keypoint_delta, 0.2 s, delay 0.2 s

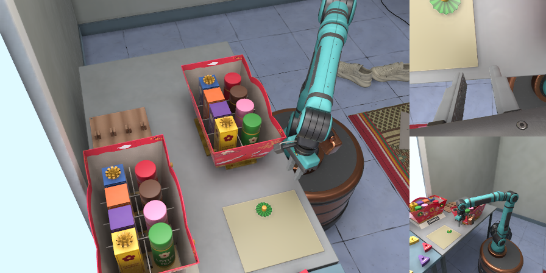R 289 1080 750, -9 100 -2, -41 -2 91, 30. Base. Camera 1188, 0 77 64, 100 -1 0

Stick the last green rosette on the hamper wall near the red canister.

R373551403617474564608475559 B500500500
